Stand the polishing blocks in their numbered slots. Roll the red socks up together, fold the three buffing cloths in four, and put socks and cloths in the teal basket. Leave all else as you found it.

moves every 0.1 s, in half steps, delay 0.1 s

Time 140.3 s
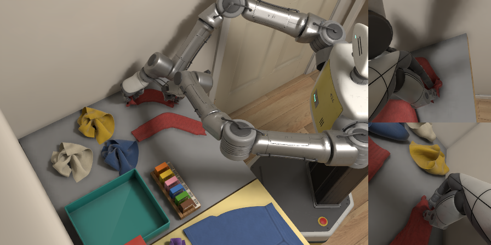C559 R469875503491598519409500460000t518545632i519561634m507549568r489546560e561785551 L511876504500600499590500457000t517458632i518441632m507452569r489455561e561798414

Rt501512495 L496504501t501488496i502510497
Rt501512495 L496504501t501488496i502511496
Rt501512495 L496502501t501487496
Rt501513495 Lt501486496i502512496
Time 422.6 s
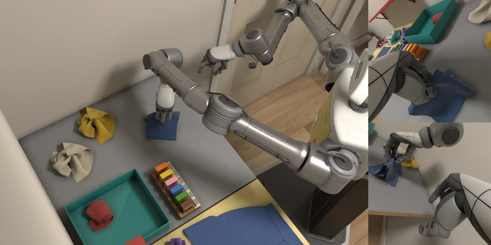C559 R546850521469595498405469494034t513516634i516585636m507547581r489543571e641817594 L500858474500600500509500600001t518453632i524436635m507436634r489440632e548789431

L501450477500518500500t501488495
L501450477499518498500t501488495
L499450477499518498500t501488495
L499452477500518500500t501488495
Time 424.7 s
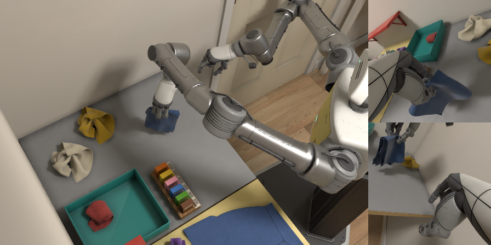C559 R546850521469595498405469494034t513516634i516585636m507547581r489543571e641817594 L499841467500600500532500595001t518453632i524436635m507436634r489440632e547772418

Lt500488495
L501496491502502499500t500488495
L501488478502508499500t500488495
L500480462500512500500t501488495
L499470448500518500500t500488495
L498466437500522500500t500488495
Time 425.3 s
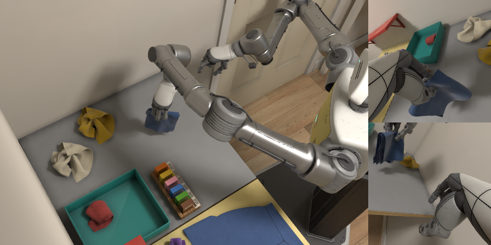C559 R546850521469595498405469494034t513516634i516585636m507547581r489543571e641817594 L498839464500600500536500593001t518453632i524436635m507436634r489440632e546769413

L498464431500522500500t500488495
L499464433500522500500t500488495
L499464433500522500500t500488495
L498468431500522500500t500488495
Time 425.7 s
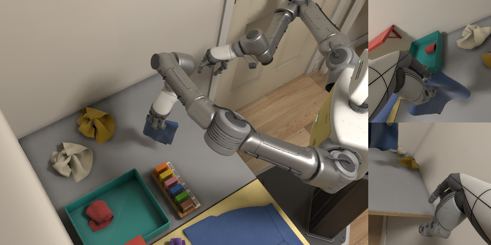C559 R546850521469595498405469494034t513516634i516585636m507547581r489543571e641817594 L498832451500600500550500587001t518453632i524436635m507436634r489440632e547761397

L497472429500522500500t500488495
L497478427499520498500t500488495
L497486427499516498500t500488495
L496492425500512500500t500488495
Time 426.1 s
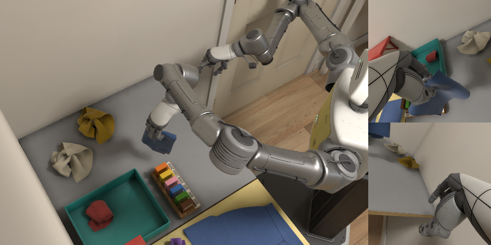C559 R546850521469595498405469494034t513516634i516585636m507547581r489543571e641817594 L497827437500600500563500578001t518453632i524437635m507436634r489440632e549756380

L494496426500512500500t500488495e517494431
L496498425500512500500t500488495e519496432
L496498425500512500500t500488495e521500432
L496498425500512500500t500488495e523506431
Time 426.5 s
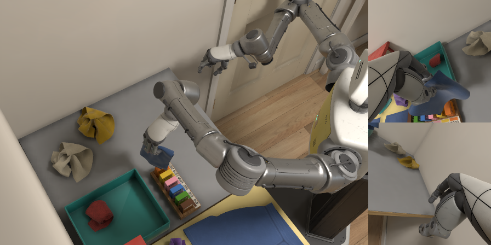C559 R546850521469595498405469494034t513516634i516585636m507547581r489543571e641817594 L495826422500600500570500572001t518453632i524437635m507436634r489440632e553754365

L496498425500514500500t500488495e524506433
L496498425500514500500t500488495
L496498425500512500500t500488495
L496500425500512500500t500488495
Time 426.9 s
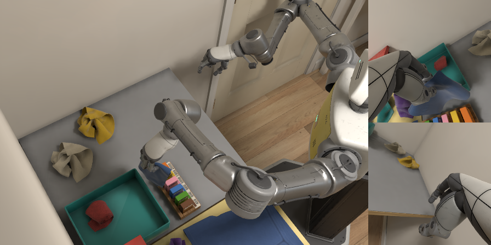C559 R546850521469595498405469494034t513516634i516585636m507547581r489543571e641817594 L494826407500600501576500564001t518453632i524437635m507436634r489440632e559755350

L494502426500514500500t500488495
L495510430500512500500t500488495
L497528440502510499500t500488495
L498546456503508497500t500488495
